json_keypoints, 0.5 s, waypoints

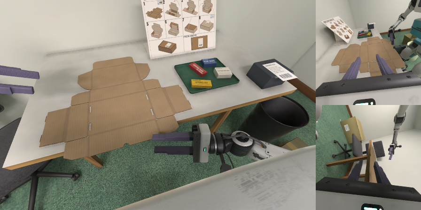R 310 -65 804, 32 93 -15, 41 1 91, 44. L 550 274 957, 1 -91 -42, -100 -2 0, 60. Base. Head -16 52. Camera 142 -21 1239, 59 -17 -79, -27 -96 0
{"right": {"points": [270.9, -177.2, 822.2, 296.9, -65.5, 774.7, 322.8, -64.9, 833.2]}, "left": {"points": [548.6, 382.5, 1007.7, 510.4, 273.0, 957.0, 590.4, 274.3, 957.1]}, "base": [0.0, 0.0, 0.000], "head": [-0.278, 0.906]}

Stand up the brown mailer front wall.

{"right": {"points": [302.8, -174.4, 823.3, 337.3, -62.6, 794.1, 347.0, -62.5, 816.0]}, "left": {"points": [548.9, 382.4, 1007.7, 510.7, 272.9, 957.1, 590.7, 274.2, 957.1]}}
